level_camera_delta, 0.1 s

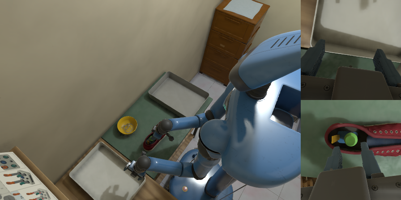R 7 1353 612, -32 94 13, 40 0 92, 38. L -128 1336 356, -34 94 1, -83 -31 47, 93. Base. Camera 1497, -1 83 56, 100 1 0

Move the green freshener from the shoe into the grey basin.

R499503500 L500500500 B500500500
